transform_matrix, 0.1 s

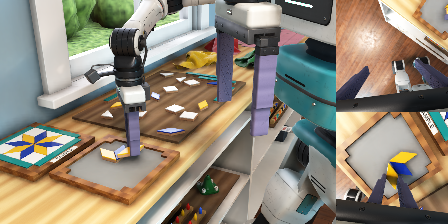R 477 -131 44, 0 0 -100, 4 -100 0, 30. L 340 180 252, 0 0 -100, 0 -100 0, 128. Base. Camera 571 701 485, -20 -90 -39, -97 22 -2
right matrix: 0.999 0.044 0.002 0.477 0.044 -0.999 -0.004 -0.131 0.002 0.004 -1.000 0.044; gripper: 0.030
left matrix: 1.000 0.000 0.000 0.340 0.000 -1.000 0.000 0.180 0.000 0.000 -1.000 0.252; gripper: 0.128
base: 0.000 0.000 0.000

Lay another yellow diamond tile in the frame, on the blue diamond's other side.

right matrix: 0.999 0.044 0.002 0.477 0.044 -0.999 -0.004 -0.131 0.002 0.004 -1.000 0.042; gripper: 0.024
